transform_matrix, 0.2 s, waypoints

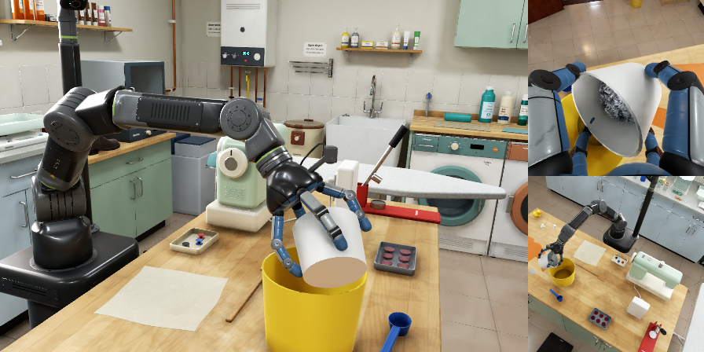R 752 -185 230, 67 -19 -72, -66 -58 -47, 114, tips 0 -65 147, 63 0 147, -1 64 146, -61 2 146. Camera 869 -849 529, -32 91 -27, 94 34 3
matrix: 0.325 -0.665 0.673 0.752 -0.793 -0.579 -0.189 -0.185 0.515 -0.473 -0.715 0.230; gripper: 0.114; thumb: 0.000 -0.065 0.147; index: 0.063 0.000 0.147; middle: -0.001 0.064 0.146; ring: -0.061 0.002 0.146

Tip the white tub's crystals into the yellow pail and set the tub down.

matrix: 0.513 -0.528 0.677 0.758 -0.571 -0.799 -0.191 -0.176 0.641 -0.288 -0.711 0.228; gripper: 0.099; thumb: 0.000 -0.050 0.147; index: 0.040 0.000 0.145; middle: 0.000 0.039 0.145; ring: -0.039 0.000 0.145
